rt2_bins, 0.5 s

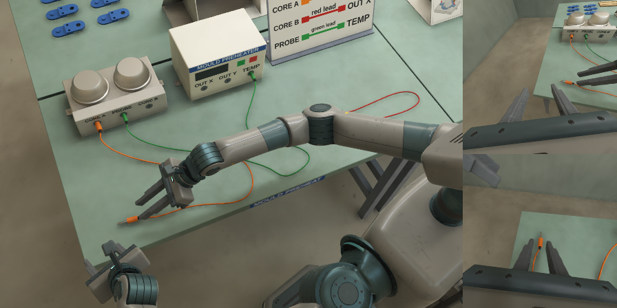R 583 386 65, 23 70 -68, 95 -32 0, 33. L 496 544 164, 71 6 -70, 9 -100 0, 60. Base. Camera 36 545 1270, 39 -33 -86, -61 -79 3

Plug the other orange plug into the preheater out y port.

0 136 146 99 126 128 127 195 128 128 128 128 128 128 135 128 128 128
